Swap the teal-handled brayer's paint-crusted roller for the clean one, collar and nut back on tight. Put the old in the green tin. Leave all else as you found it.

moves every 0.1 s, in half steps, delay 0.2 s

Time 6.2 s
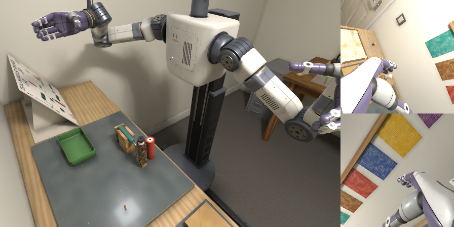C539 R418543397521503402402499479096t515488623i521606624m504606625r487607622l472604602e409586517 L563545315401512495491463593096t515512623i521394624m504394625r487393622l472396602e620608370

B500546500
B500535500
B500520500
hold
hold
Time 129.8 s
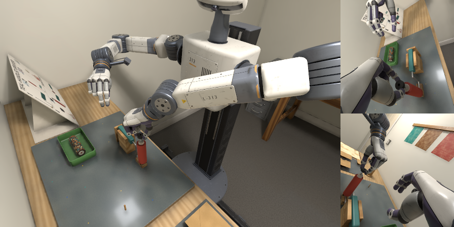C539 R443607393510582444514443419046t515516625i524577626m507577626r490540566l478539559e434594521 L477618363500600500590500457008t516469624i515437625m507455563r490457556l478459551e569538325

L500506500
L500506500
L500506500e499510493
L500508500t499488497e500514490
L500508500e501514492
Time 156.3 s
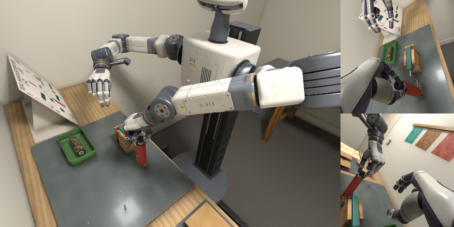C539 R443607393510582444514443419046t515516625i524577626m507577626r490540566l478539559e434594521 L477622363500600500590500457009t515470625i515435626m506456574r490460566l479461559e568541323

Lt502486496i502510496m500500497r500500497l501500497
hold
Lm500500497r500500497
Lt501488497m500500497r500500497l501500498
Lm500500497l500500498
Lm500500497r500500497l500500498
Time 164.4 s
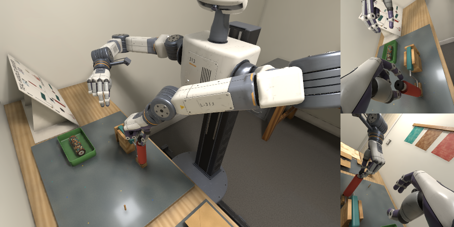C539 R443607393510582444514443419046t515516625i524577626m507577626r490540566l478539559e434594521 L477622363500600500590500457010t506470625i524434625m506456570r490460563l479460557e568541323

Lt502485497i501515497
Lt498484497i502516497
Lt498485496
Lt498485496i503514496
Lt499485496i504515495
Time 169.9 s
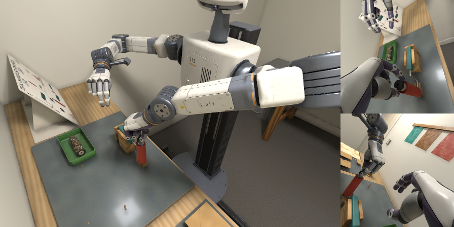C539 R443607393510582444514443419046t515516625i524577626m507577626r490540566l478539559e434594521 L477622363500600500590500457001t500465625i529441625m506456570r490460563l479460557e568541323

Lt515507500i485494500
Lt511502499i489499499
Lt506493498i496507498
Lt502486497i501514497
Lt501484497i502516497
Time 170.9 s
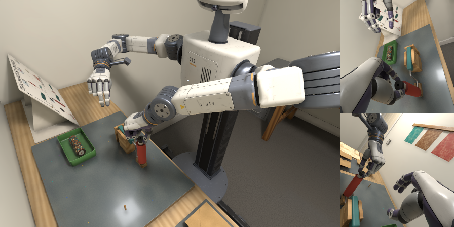C539 R443607393510582444514443419046t515516625i524577626m507577626r490540566l478539559e434594521 L477622363500600500590500457008t514469625i516437625m506456570r490460563l479460557e568541323

Lt499482496i504515495
Li502516496
Lt502482497i500516496
hold
Lt496498500i504501499
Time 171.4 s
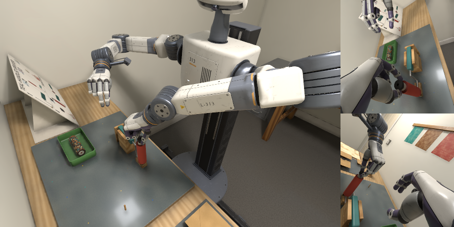C539 R443607393510582444514443419046t515516625i524577626m507577626r490540566l478539559e434594521 L477622363500600500590500457004t506466624i524439625m506456570r490460563l479460557e568541323

Lt495501500i505498499
Lt497502500i504497500
Lt503505500i498494500
Lt510507500i491492500
Lt515508500i486493500
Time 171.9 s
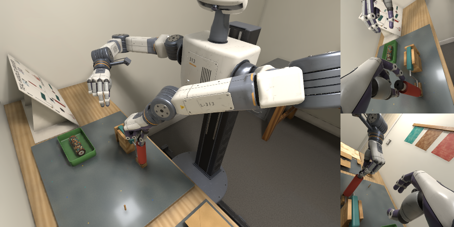C539 R443607393510582444514443419046t515516625i524577626m507577626r490540566l478539559e434594521 L477622363500600500590500457003t499465625i530440625m506456570r490460563l479460557e568541323

Lt513504500i488497500
Lt508497499i493504499
Lt503488498i499512498
Lt502484496i502516496
Lt498485496i502515496
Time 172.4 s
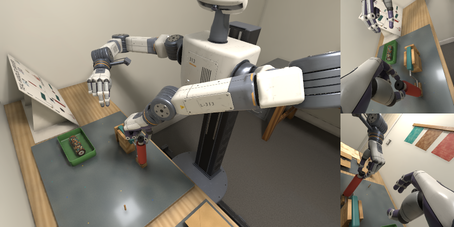C539 R443607393510582444514443419046t515516625i524577626m507577626r490540566l478539559e434594521 L477622363500600500590500457013t515472625i515433625m506456570r490460563l479460557e568541323

L500500500i503514496
Lt497485496i503514496
Lt498484496i504515496
Lt498483496i504515496
Lt499483496i504516495
Lt500482496i503516495
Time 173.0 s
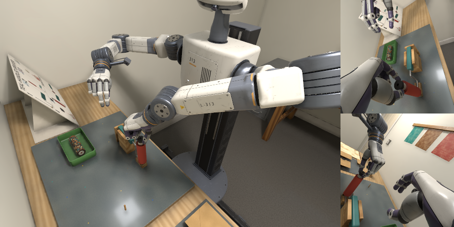C539 R443607393510582444514443419046t515516625i524577626m507577626r490540566l478539559e434594521 L477622363500600500590500457007t512469624i518437625m506456570r490460563l479460557e568541323

Lt502482497i501516495
Lt503482497i499516495
Lt497497500i502502500
Lt497501500i504498500
Lt497503500
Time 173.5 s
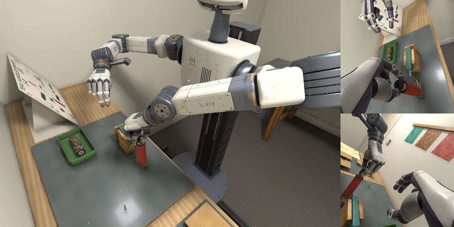C539 R443607393510582444514443419046t515516625i524577626m507577626r490540566l478539559e434594521 L477622363500600500590500457000t503463624i527442625m506456570r490460563l479460557e568541323

Lt500505500i500495500
Lt507508500i494493500
Lt513508500i487492500
Lt515506500i486495500
Lt510500500i491501500
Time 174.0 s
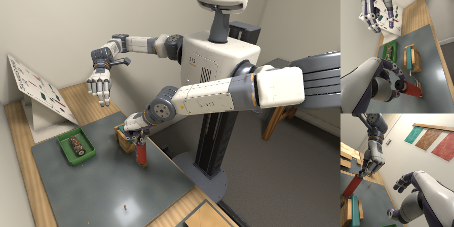C539 R443607393510582444514443419046t515516625i524577626m507577626r490540566l478539559e434594521 L477622363500600500590500457006t501467624i528437625m506456570r490460563l479460557e568541323

Lt505492499i497509499
Lt502485497i501515497
Lt498485496i502515496
hold
Lt497486496i503514496
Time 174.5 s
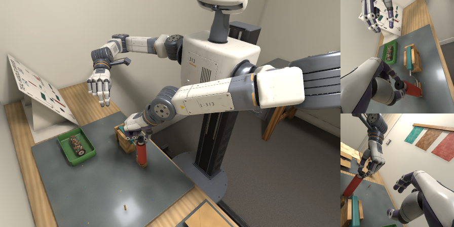C539 R443607393510582444514443419046t515516625i524577626m507577626r490540566l478539559e434594521 L477622363500600500590500457008t516469624i515436625m506456570r490460563l479460557e568541323

Lt498485496i504514495
Lt498484496i504515495
Li504515495
Lt500483497i503515496
Lt501483497i502516496
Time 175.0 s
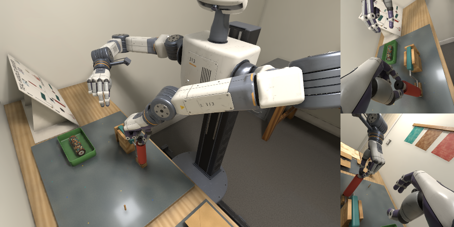C539 R443607393510582444514443419046t515516625i524577626m507577626r490540566l478539559e434594521 L477622363500600500590500457006t510468624i518437625m506456570r490460563l479460557e568541323

Lt503483498i501516496
Lt497497500i504503500
Lt496500500i504500499
Lt495502500i504498500
Lt498503500i502497500
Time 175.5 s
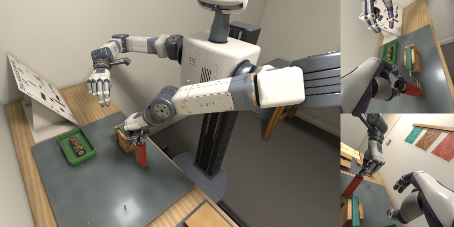C539 R443607393510582444514443419046t515516625i524577626m507577626r490540566l478539559e434594521 L477622363500600500590500457000t503463625i527442626m506456570r490460563l479460557e568541323

Lt504506500i496493500
Lt512508500i490492500
Lt516507500i486493500
Lt512503500i489498500
Lt507495499i495506499
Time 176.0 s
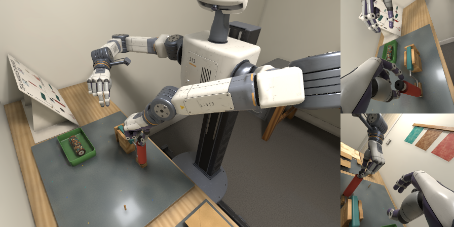C539 R443607393510582444514443419046t515516625i524577626m507577626r490540566l478539559e434594521 L477622363500600500590500457009t504469625i526435625m506456570r490460563l479460557e568541323

Lt503487497i500513497
Lt501484496i502516496
Lt498486496i502514496
Lt497486496i502514496
Lt497485496i503514496
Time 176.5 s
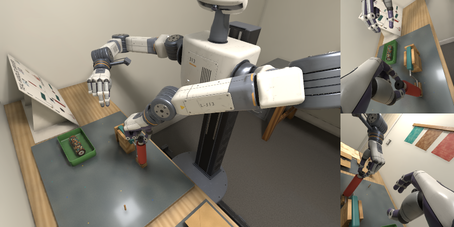C539 R443607393510582444514443419046t515516625i524577626m507577626r490540566l478539559e434594521 L477622363500600500590500457008t515469624i516437625m506456570r490460563l479460557e568541323

Li504514495
Lt498484496i504515495
Lt499483496i503515495
Lt500482497i502516496
Li501516496
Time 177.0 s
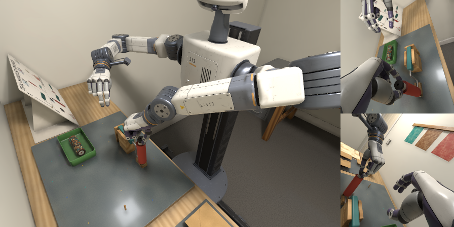C539 R443607393510582444514443419046t515516625i524577626m507577626r490540566l478539559e434594521 L477622363500600500590500457006t509467624i521438625m506456570r490460563l479460557e568541323

Lt504483497
Lt497498500i504502500
Lt495501500i505499500
Lt496502500i504498499
Lt501505500i499495500
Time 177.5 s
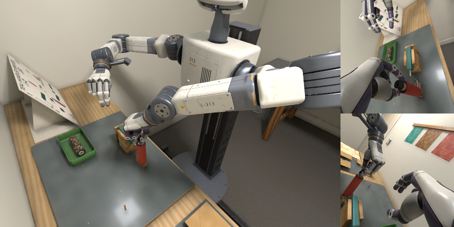C539 R443607393510582444514443419046t515516625i524577626m507577626r490540566l478539559e434594521 L477622363500600500590500457001t502464625i528441626m506456570r490460563l479460557e568541323

Lt508507500i492492500
Lt514508500i486492500
Lt514506500i487495500
Lt509499499i492502499
Lt504490498i498511498
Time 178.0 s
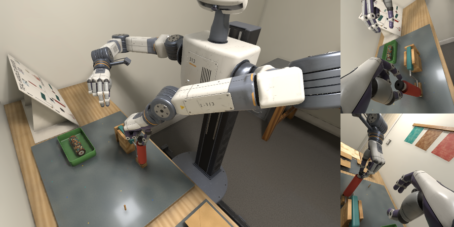C539 R443607393510582444514443419046t515516625i524577626m507577626r490540566l478539559e434594521 L477622363500600500590500457013t510472625i520432625m506456570r490460563l479460557e568541323

Lt502483496i502517496
Lt498485496i502515496
hold
Lt498486496i503514496
Lt498485497i504515496
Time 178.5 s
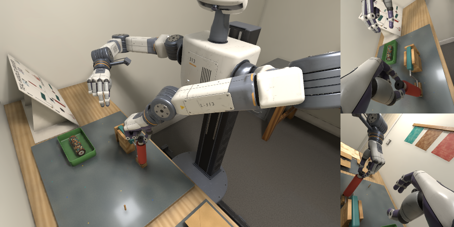C539 R443607393510582444514443419046t515516625i524577626m507577626r490540566l478539559e434594521 L477622363500600500590500457008t515469624i515436625m506456570r490460563l479460557e568541323

Lt498484497i505515496
Lt498483496i504515495
Lt499482496i503516495
Lt501482496
Lt503482497i500516495
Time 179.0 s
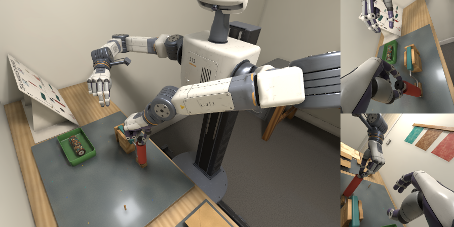C539 R443607393510582444514443419046t515516625i524577626m507577626r490540566l478539559e434594521 L477622363500600500590500457006t508467625i522438625m506456570r490460563l479460557e568541323

Lt496497500i503503500
Lt496499500i505501500
Lt495501500i504498500
Lt499503500i501496500
Lt505507500i495493500
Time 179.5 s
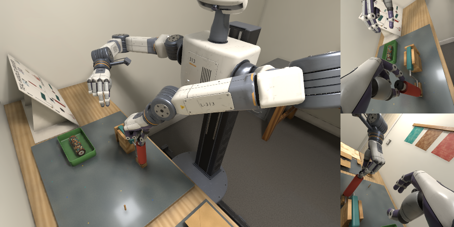C539 R443607393510582444514443419046t515516625i524577626m507577626r490540566l478539559e434594521 L477622363500600500590500457001t501464625i529441625m506456570r490460563l479460557e568541323

Lt513508500i489492500
Lt515507500i486494500
Lt512502499i490499499
Lt506493498i496508498
Lt502486497i500515497
